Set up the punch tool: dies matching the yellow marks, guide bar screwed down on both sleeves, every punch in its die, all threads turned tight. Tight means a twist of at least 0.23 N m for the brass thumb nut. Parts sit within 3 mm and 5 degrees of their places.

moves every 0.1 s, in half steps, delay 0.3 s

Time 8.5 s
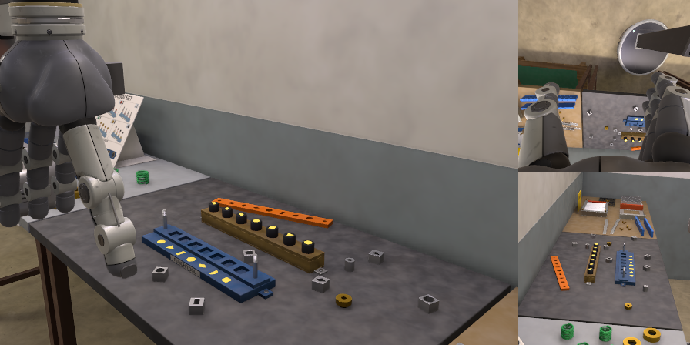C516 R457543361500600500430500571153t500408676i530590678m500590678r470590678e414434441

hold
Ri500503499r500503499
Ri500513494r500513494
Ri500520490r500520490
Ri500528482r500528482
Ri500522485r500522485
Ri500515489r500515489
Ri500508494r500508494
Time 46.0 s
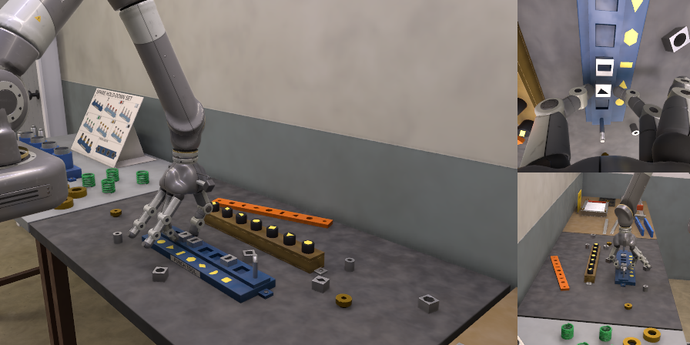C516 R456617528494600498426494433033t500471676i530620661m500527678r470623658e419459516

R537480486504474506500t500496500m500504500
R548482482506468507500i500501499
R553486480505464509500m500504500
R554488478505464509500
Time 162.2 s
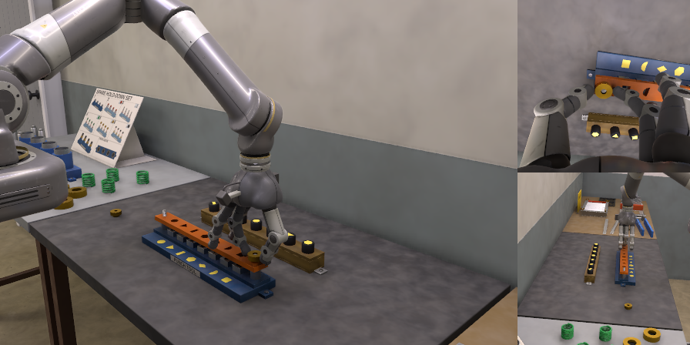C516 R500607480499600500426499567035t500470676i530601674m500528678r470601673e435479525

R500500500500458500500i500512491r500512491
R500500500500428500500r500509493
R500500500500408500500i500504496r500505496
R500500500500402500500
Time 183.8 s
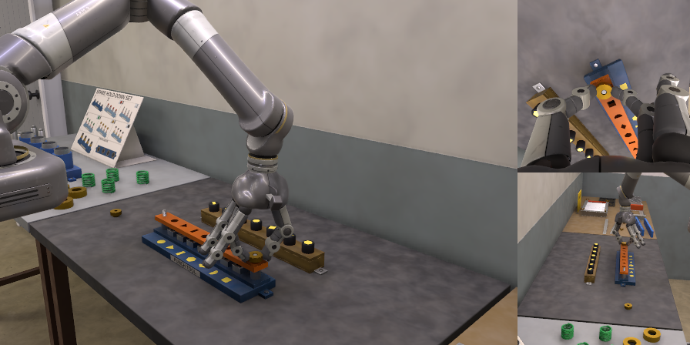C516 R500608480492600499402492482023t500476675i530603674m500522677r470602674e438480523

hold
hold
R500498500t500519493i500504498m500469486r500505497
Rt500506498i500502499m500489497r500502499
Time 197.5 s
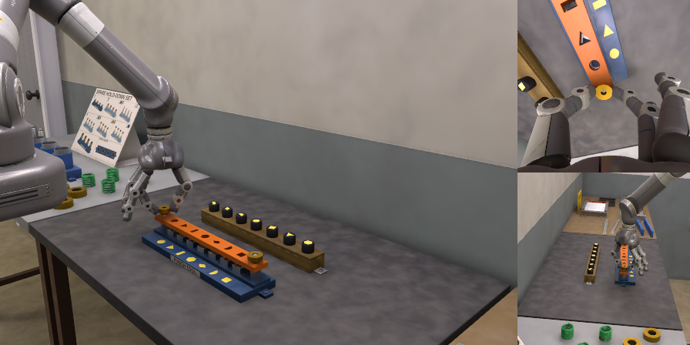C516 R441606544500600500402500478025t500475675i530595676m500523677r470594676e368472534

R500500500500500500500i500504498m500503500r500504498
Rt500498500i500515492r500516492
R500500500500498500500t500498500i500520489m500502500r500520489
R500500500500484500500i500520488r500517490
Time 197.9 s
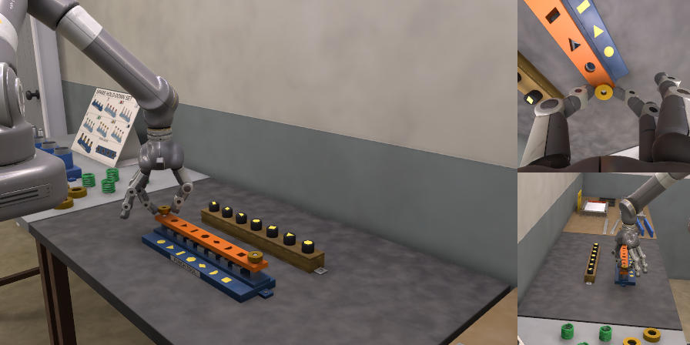C516 R441607545500600500401500487032t500471675i530595676m500526678r470594676e367472534

R500500500500466500500i500516489r500516489
R501500498500436500500i500510492
R503500499500408500500i500506495r500508493
R500500500500396500500i500504496r500504497
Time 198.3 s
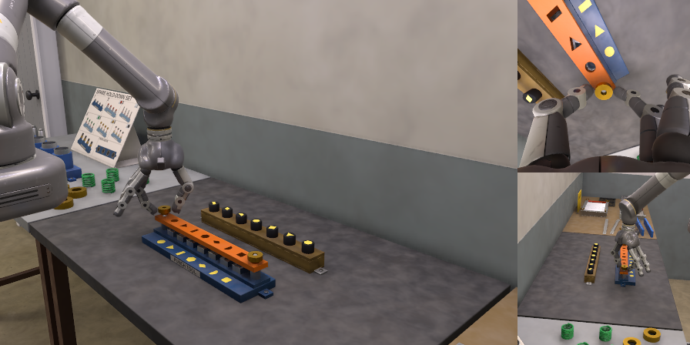C516 R441607545500600500402500479036t500469676i530616665m500528678r470613666e369471533

R500500500500394500500
R500498500500394500500i500502498
R500498500500394500500i500505496
R500500500500394500500i500505496
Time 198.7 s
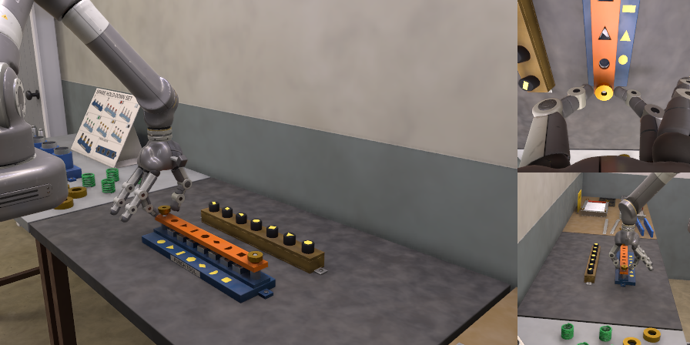C516 R441607545500600500439500421037t500469676i530622659m500529678r470624658e378463529

R500500500500396500500i500503497
R500500500500396500500
R500500500500394500500
R500498500499394502500i500503497
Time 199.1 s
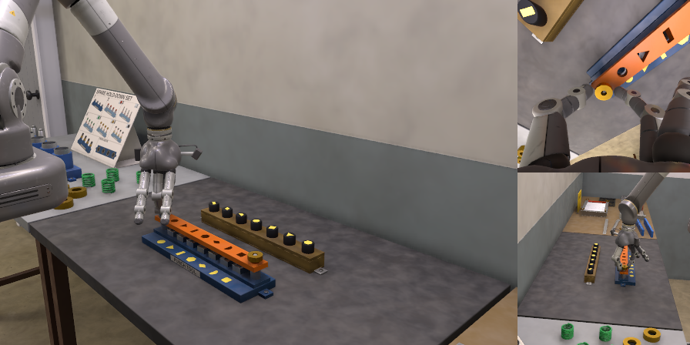C516 R441607545500600500517500401037t500469676i530625657m500529678r470625657e389457523

R500498500499396502500
R501500498500396500500
R501500498500394500500
R500500500500394500500
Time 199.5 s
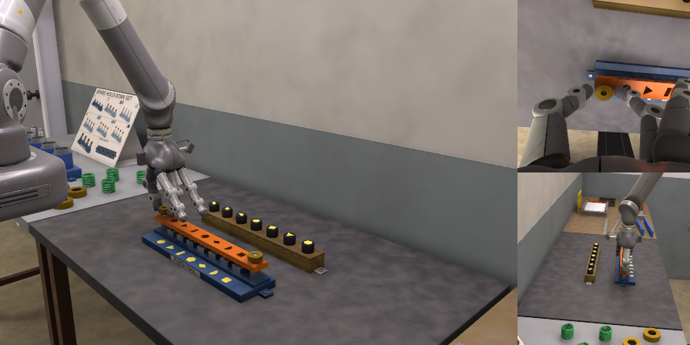C516 R441607545500600500583500445037t500469676i530622659m500529678r470625657e398453517

R500500500500396500500
R498500499500396500500
R499500497499396502500
R501500498499396502500
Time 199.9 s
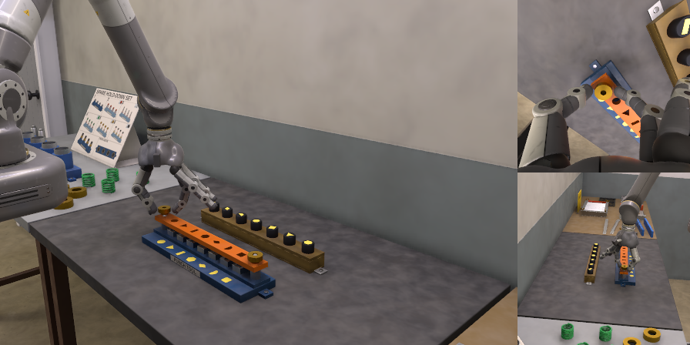C516 R441607545501600500597499523037t500469676i530622659m500529678r470625657e407451512

R502500501500396500500
R500500500500396500500
R498500499500394500500
R500500500500394500500
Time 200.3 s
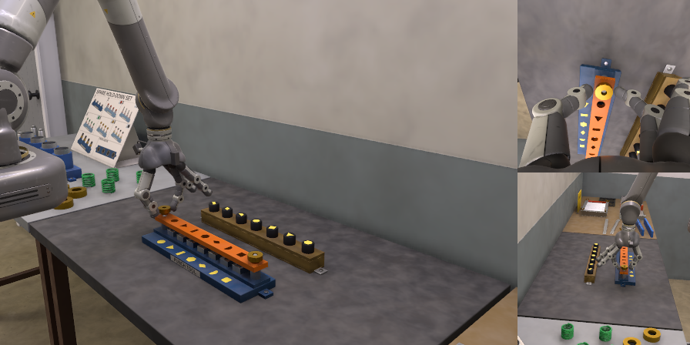C516 R441607545500600500550500587037t500469676i530622659m500529678r470625657e414450508

R503498499499396502500
R500500500499396502500
R500500500500396500500t500503500i500502498m500497500
R500500500500396500500t500507500m500494500
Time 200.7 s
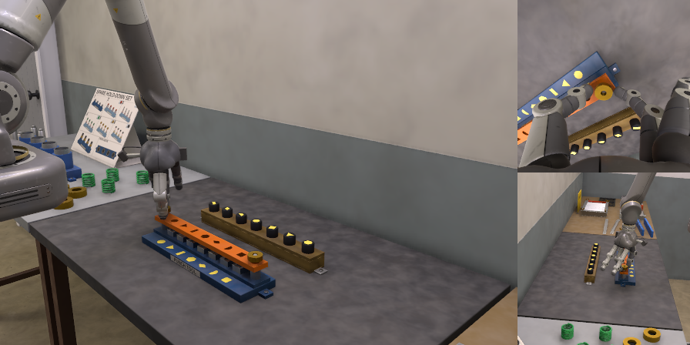C516 R441607545500600500470500595037t500469676i530622659m500529678r470625657e422450503

R500500500500398500500t500503499i500501499m500496499r500498501
R501500498500418500500t500502500i500503497m500498500r500500499
R500500500500446500500r500501499
R500500500500492500500t500503500i500502498m500494499r500499501
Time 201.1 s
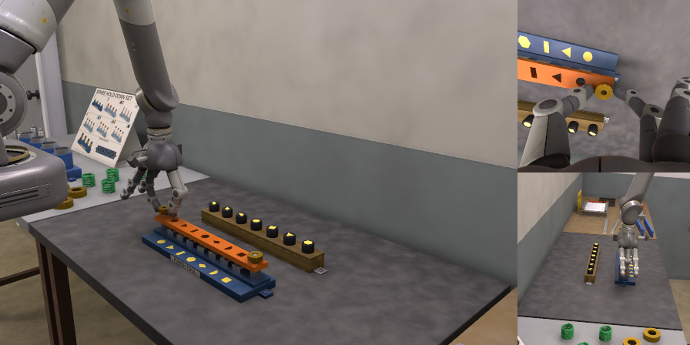C516 R441607545500600500410500544030t500472675i530622660m500525678r470625657e429451499

R500500500500538500500t500507498i500498502m500489497r500496504
R500500500500576500500t500508498i500494505m500487496r500493506
R500500500500598500500i500492506r500492506e466494522
R500500500500608500500t500508498i500492506m500488496r500492506
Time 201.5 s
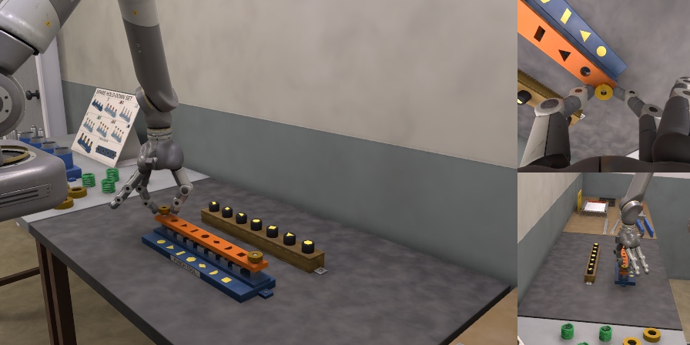C516 R441607545500600500402500520029t500473675i530621661m500525678r470624657e430451498

R500500500500608500500i500493505r500492506
R500500500500606500500i500493505r500492505
R500498500500606500500r500492505
R500498500500608500500r500492505
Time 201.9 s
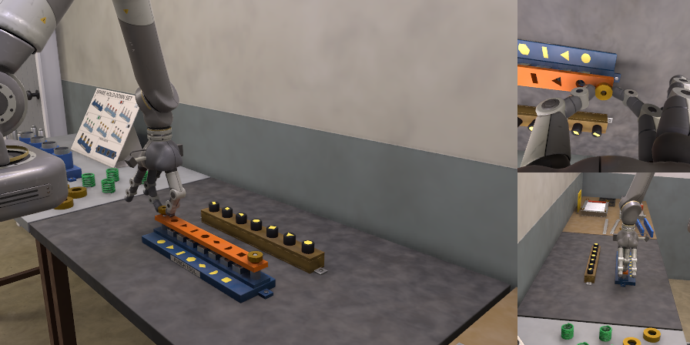C516 R441607545500600500442500581026t500474675i530612667m500523677r470615664e423450503

R500500500500608500500i500499500r500492505
R501500498500606500500i500501499r500492505
R500498500500606500500r500491504
R500498500500606500500i500497502r500493503
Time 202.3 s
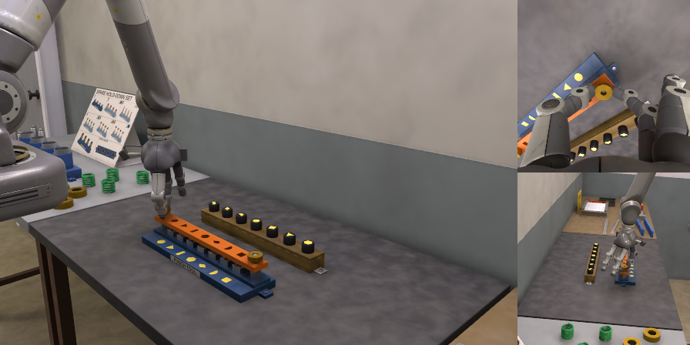C516 R441607545500600500531500595026t500474675i530606671m500523677r470604671e416450507

R500500500500606500500
R500500500498606499500
R500498500498606499500i500499500r500499501
R500498500501606498500
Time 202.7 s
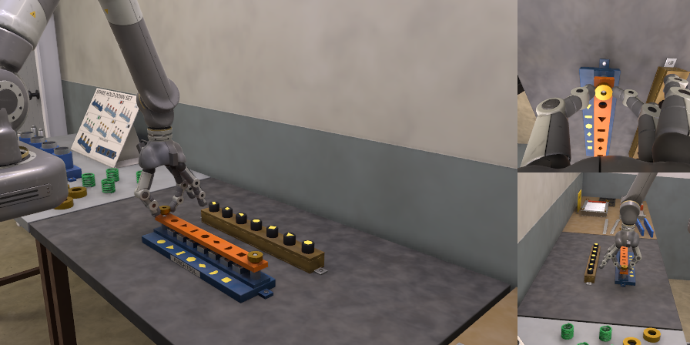C516 R441607545500600500586500551026t500474675i530606671m500523677r470596675e409450511

R501498498501608498500e454510525
R500498500500608500500i500497501
R500500500500606500500i500495502
R500498500500606500500
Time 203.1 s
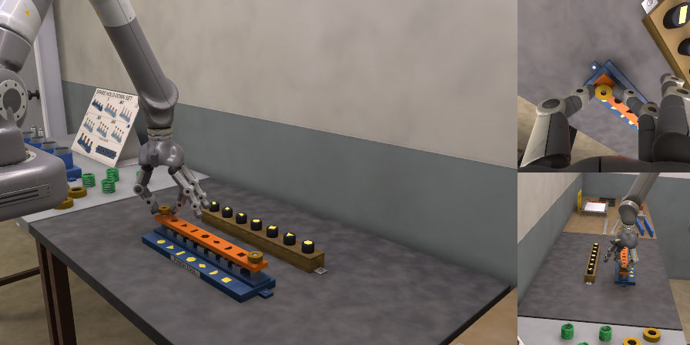C516 R441607545500600500596500471026t500474675i530603673m500523677r470595676e400452517

R500498500500606500500i500495502
R500500500498606499500i500495502
R500498500498606499500
R500498500501606498500
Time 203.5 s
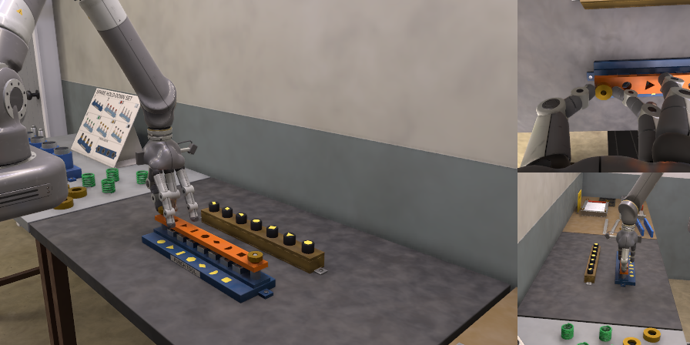C516 R441607545499600500543500410026t500474675i530599674m500523677r470595676e391456522

R500500500501606498500
R500498500500606500500
R500498500500608500500
R500498500500608500500
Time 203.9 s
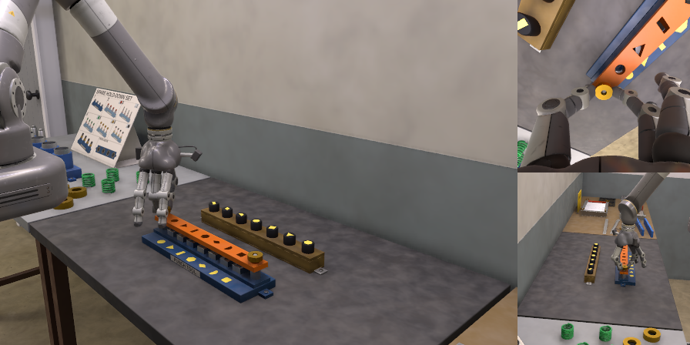C516 R441607545500600500463500407026t500475675i530595676m500523677r470595676e380462528

R500498500500602500500t500506498m500491497
R500498500500584500500t500502499m500497499
R500498500500560500500t500499500m500501500
R501498498500532500500t500498500m500502500
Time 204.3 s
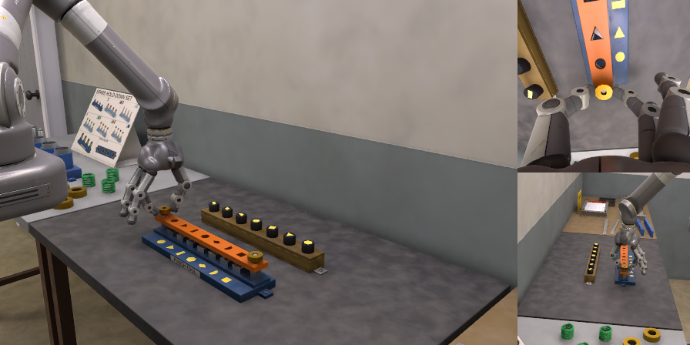C516 R441607545500600500407500464026t500475675i530594676m500523677r470595676e369471533

Rt500497500m500503500
Rt500497500m500503500
Rt500497500i500502499r500502499
R500502500500496500500t500497500i500515492m500502500r500515492
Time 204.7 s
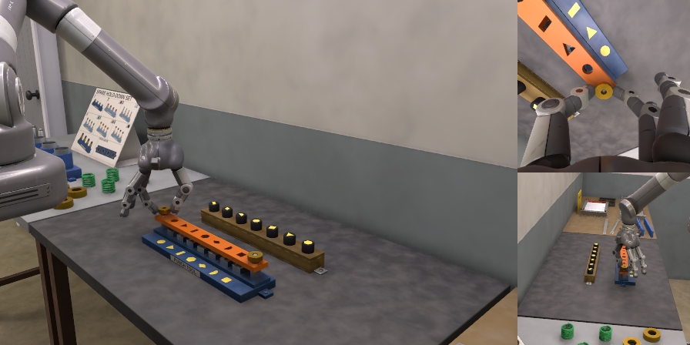C516 R441607545500600500400500502029t500473676i530594676m500525678r470595676e366474535

R500502500500484500500i500520489r500519489
R500502500500466500500i500517490m500501500r500519488
R499500497500436500500i500514490m500501500r500516489
R499500497500408500500i500512491r500512491
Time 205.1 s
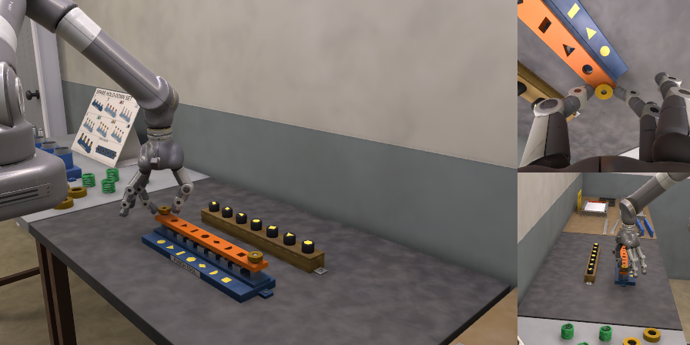C516 R441607545500600500400500499035t500470676i530602673m500528678r470602673e366474535

R501500498500396500500r500508493
R502498501500394500500i500506495
R500498500500394500500r500503497
R500500500500394500500
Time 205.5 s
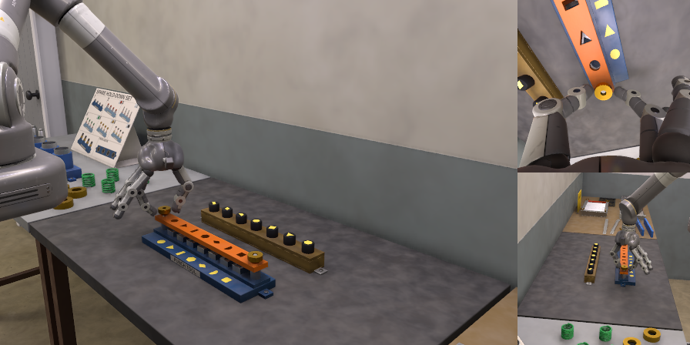C516 R441607544500600500416500446037t500469676i530621660m500529678r470622659e374466531

R500500500500394500500i500501499r500505496
R500500500500394500500r500505496
R500498500500394500500
R500498500500394500500r500501499
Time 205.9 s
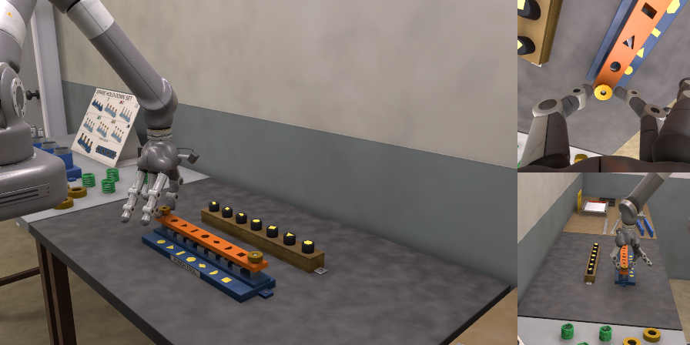C516 R441607544500600500482500402037t500469676i530624657m500529678r470621660e384459526

R500500500500396500500r500501499
R500500500500396500500
R500500500500396500500r500502498
R499500497499394502500
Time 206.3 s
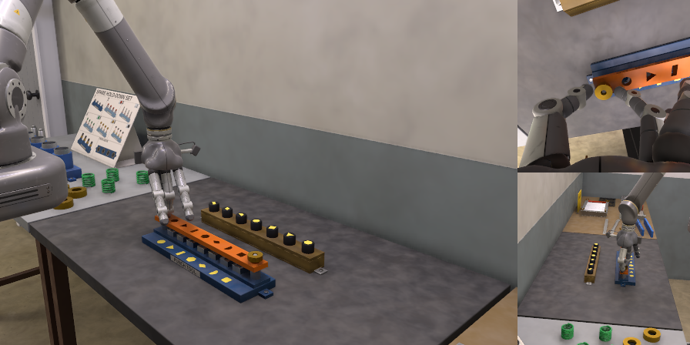C516 R441607545500600500568500426037t500469676i530624657m500529678r470623658e394454520

R501500498499394502500
R500500500500396500500
R500498500500396500500r500503497
R498498499500394500500
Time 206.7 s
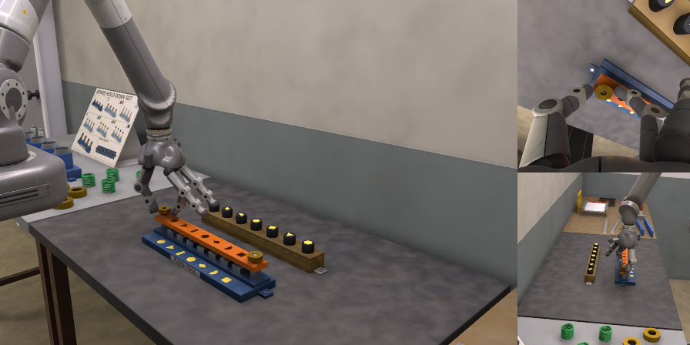C516 R441607544500600500600500499037t500469676i530624657m500529678r470623659e404451515

R500500500500396500500
R501500498499396502500
R501500498499394502500
R500500500500396500500
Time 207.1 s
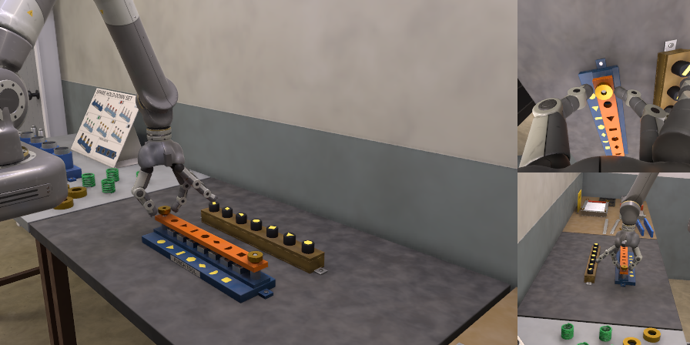C516 R441607545501600500576499565037t500469676i530624657m500529678r470623659e411450510

R500500500500396500500
R500500500500396500500
R501500498500396500500
R501500498499394502500t500504500m500497500r500502498
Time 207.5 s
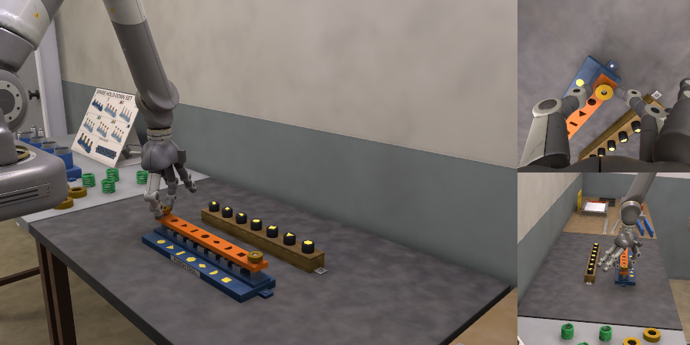C516 R441607544500600500505500600037t500469676i530624657m500529678r470623659e419450505

R500500500499394502500t500507500m500494500
R500500500500400500500t500503499i500499501m500496499r500501499
R500500500500418500500t500502500i500501500m500498500r500503497
R500500500500444500500m500498500r500503497
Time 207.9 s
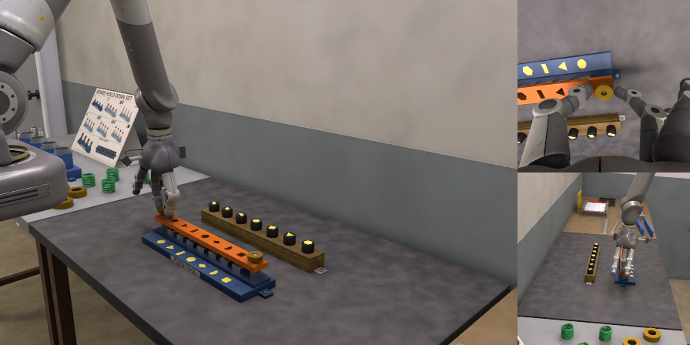C516 R441607544500600500423500564032t500471676i530624657m500527678r470622660e427450501

R500500500500492500500t500505499i500497503m500494498r500501499
R500500500500538500500t500508498i500493506m500489497r500497502
R499500502500574500500t500508498i500493506m500488496r500493505
R500500500500596500500t500508498i500492506m500488497r500493506e465494519
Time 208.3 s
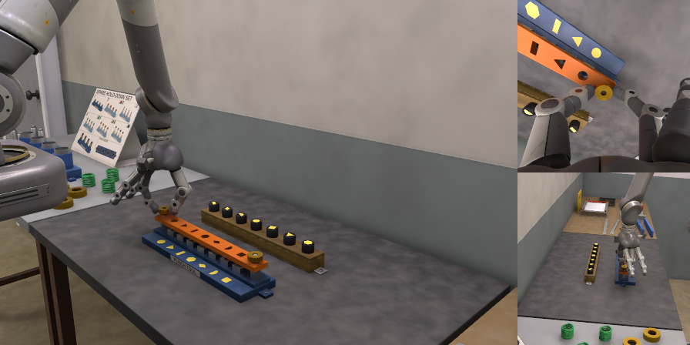C516 R441607544500600500403500526029t500473675i530625657m500525678r470621660e430451498

R500498500500604500500i500492506r500495503
R500498500500604500500i500492506r500498501
R502500501500604500500i500492505r500497502
R500500500500604500500i500492505r500493504
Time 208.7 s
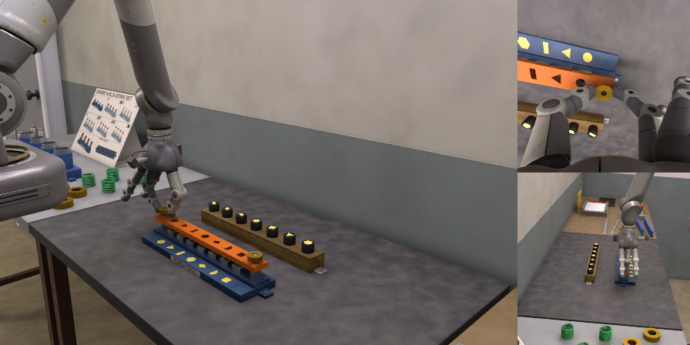C516 R441607544500600500435500576025t500475675i530617664m500523677r470611668e424450502

R500500500500604500500i500492505
R501500498500604500500i500492505r500496502
R501498498500604500500i500492504r500496502
R501498498498602499500r500495502
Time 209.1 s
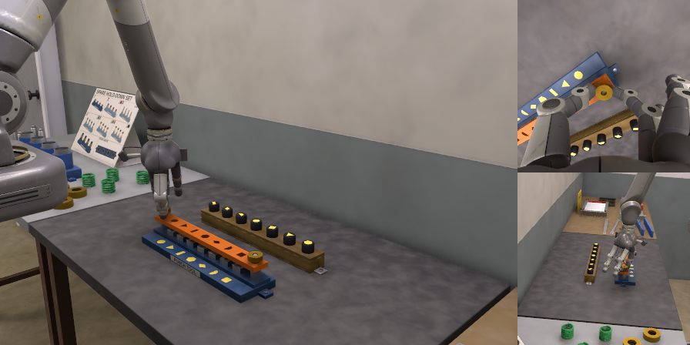C516 R441607545500600500510500599025t500475675i530607670m500523678r470606671e417450506

R501500498498602499500
R501500498500604500500i500496502m500488496r500496502
R501500498500604500500r500496502
R501500498500602500500
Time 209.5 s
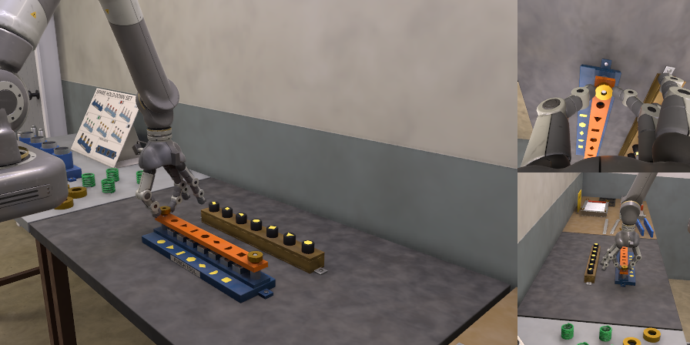C516 R441607545500600500584500554025t500475675i530598675m500523678r470599675e410450511

R501498498500604500500
R499498497500604500500e453512527
R499500497498604499500
R498500499498602499500
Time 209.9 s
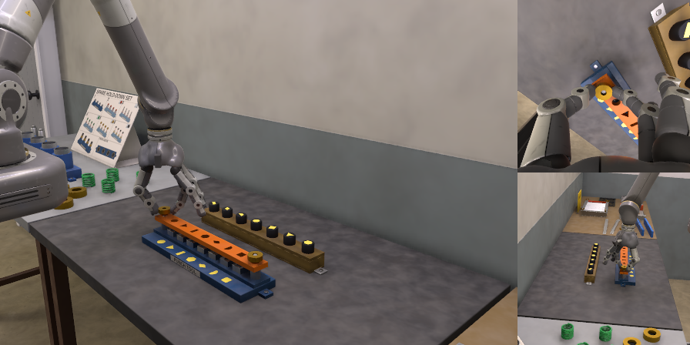C516 R441607545500600500597500476025t500475676i530595676m500523678r470595676e402452515

R498498499500602500500
R499498497500604500500
R498500499500604500500
R498498499498604499500
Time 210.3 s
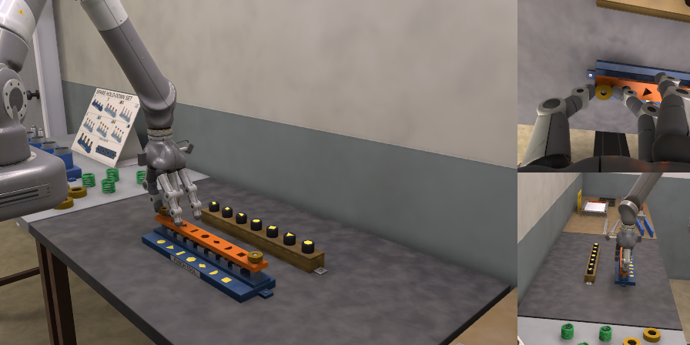C516 R441607545500600500559500419025t500475676i530595677m500523678r470595676e392455521

R498498499498604499500
R498500499500602500500
R498498499501602498500
R500498500500604500500
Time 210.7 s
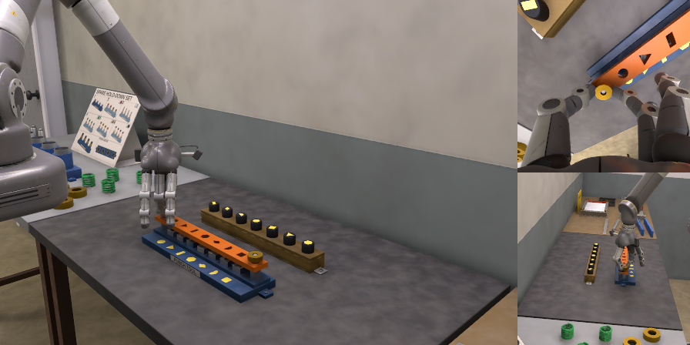C516 R441607544500600500472499404025t500475676i530595677m500523678r470595676e381461527

R500498500500604500500
R500498500500600500500t500506498m500492497
R500498500500582500500t500502499m500497499
R500498500500558500500t500499500m500501500
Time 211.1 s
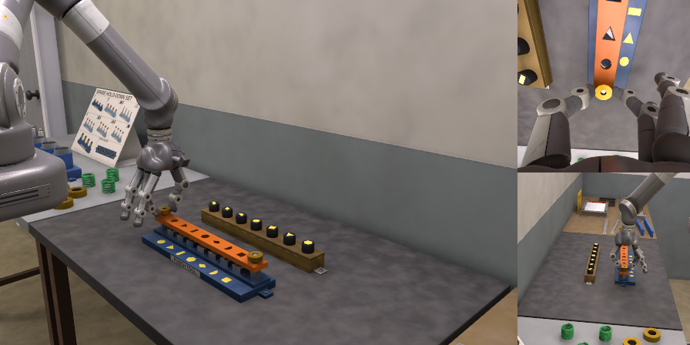C516 R441607544500600500417500445025t500475676i530595677m500523678r470595676e371469532

R500498500500530500500t500498500m500502500
Rt500497500m500503500
Rt500496500m500504500
hold
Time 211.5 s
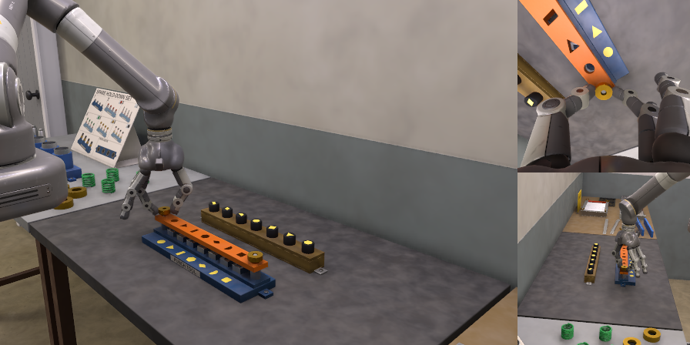C516 R441607544500600500400500496028t500473676i530595677m500524678r470595676e366474535

Ri500513493r500513493
R500500500500498500500i500518490r500519489
R500500500500486500500t500499500i500519489m500501500r500523485
R500500500500466500500i500516489r500516489
R501500498500434500500i500513490r500512491
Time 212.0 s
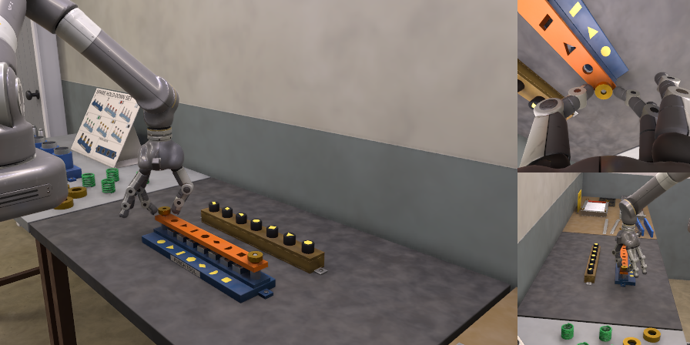C516 R441607544500600500400500497036t500469676i530600674m500528678r470600674e366474535

R501500498500408500500i500509492r500507494
R501500498500396500500i500506495r500504496
R500500500500394500500
R500498500500394500500
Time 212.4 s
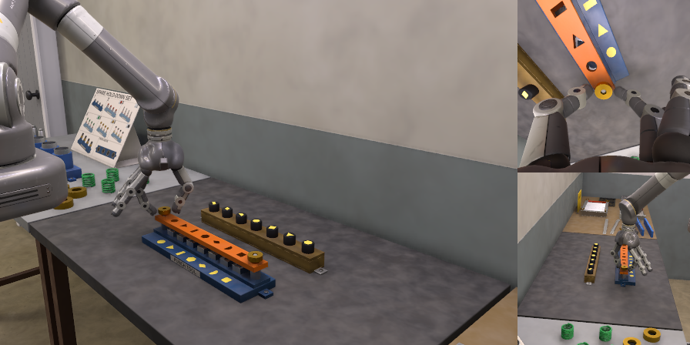C516 R441607544500600500412500452037t500469676i530622660m500529678r470622659e371469532

R500498500500394500500
R500500500500394500500r500501500
R500500500500396500500
R500500500500396500500
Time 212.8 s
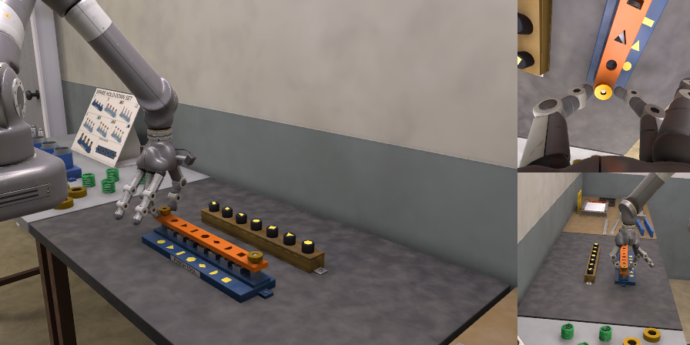C516 R441607544500600500476500403037t500469676i530625657m500529678r470624657e382461527

R500498500500394500500
R500498500500394500500
R500500500500396500500
R500500500499396502500
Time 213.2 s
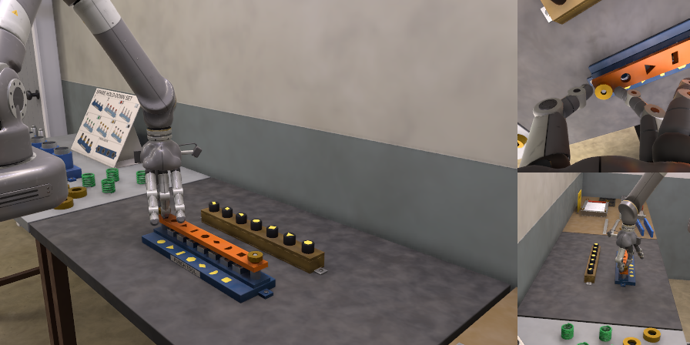C516 R441607545500600500554500416037t500469676i530625657m500529678r470625657e392455521

R501500498499396502500
R501500498500396500500
R498500499500394500500
R500500500500394500500
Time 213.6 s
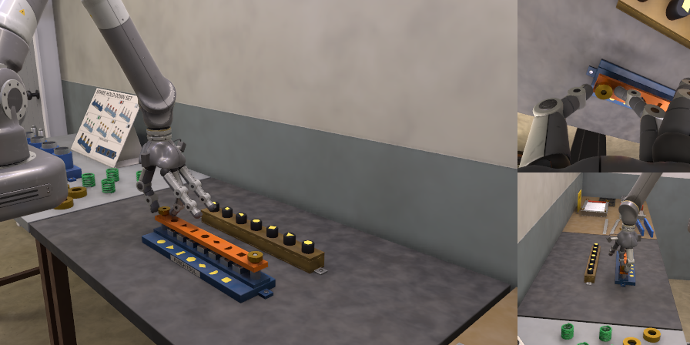C516 R441607545500600500596500472037t500469676i530624657m500529678r470625657e401452516

R500498500499396502500
R501500498499396502500
R501500498500396500500
R500500500500396500500
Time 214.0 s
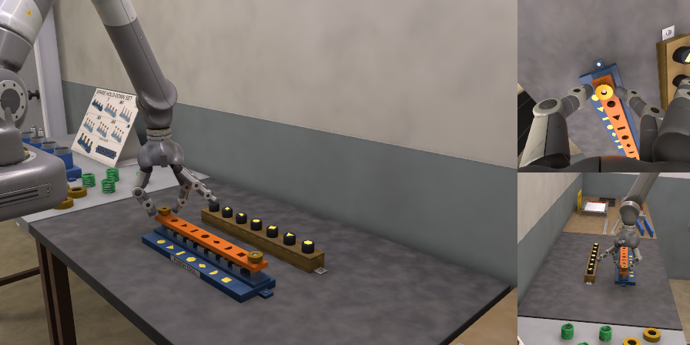C516 R441607545501600500586500551037t500469676i530624657m500529678r470625657e409450511

R500500500499394502500
R500500500499396502500
R500500500500396500500
R500500500500394500500
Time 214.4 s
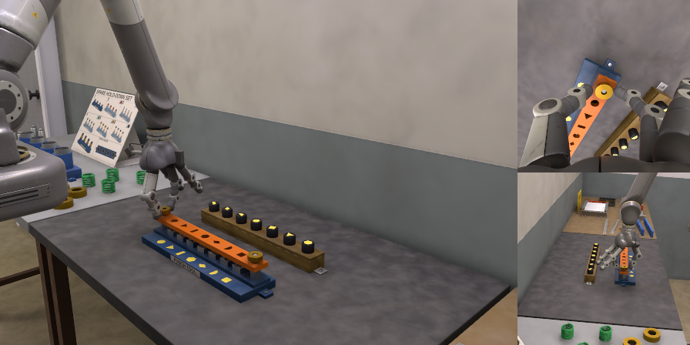C516 R441607544501600500521500598037t500469676i530624657m500529678r470625657e417450507

R500500500500396500500t500504500m500496500
R501500498500396500500t500505500m500495500
R501500498499398502500t500505500
R500500500499418502500t500505500m500495500
